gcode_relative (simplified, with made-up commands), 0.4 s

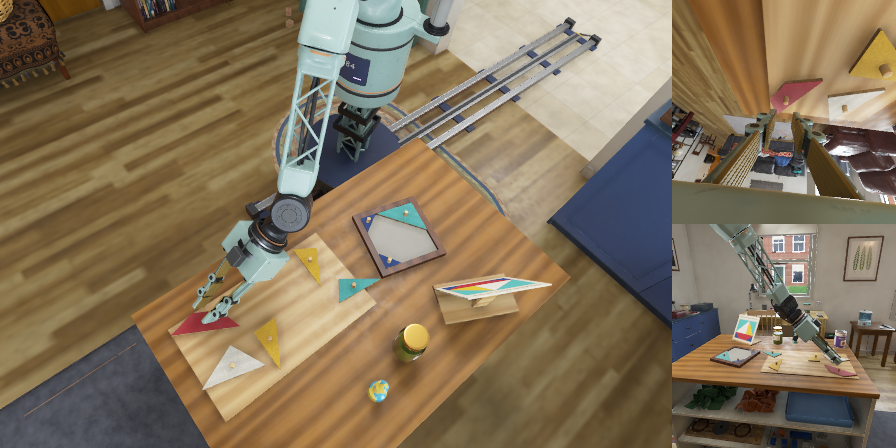R 1111 163 85, 66 -26 -70, 37 93 0, 32. Base. Camera 1285 527 1099, -46 -20 -86, -52 85 9

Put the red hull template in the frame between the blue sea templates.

G91 G1 X10.2 Y-4.6 Z-23.8 A0.0 B0.0 C0.0 S31.8
